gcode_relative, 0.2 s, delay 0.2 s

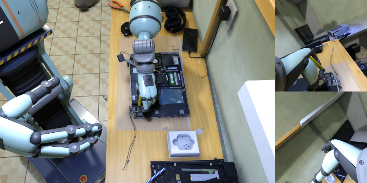R 506 -37 492, 7 94 -32, 99 -10 -8, 96, tips 15 -12 123, 21 106 124, 4 106 125, -13 107 122. L 438 222 75, 1 -21 -98, -86 49 -12, 6, tips 17 -32 106, 18 -62 107, 6 -43 68, -10 -40 60. Camera 707 -103 814, -36 41 -84, 74 67 1

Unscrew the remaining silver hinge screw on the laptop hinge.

T2 G91 G1 X1.6 Y-1.9 Z-0.1 A-0.3 B0.3 C-11.1 S5.7
T2 M100 (middle) 0.0 -0.3 1.5
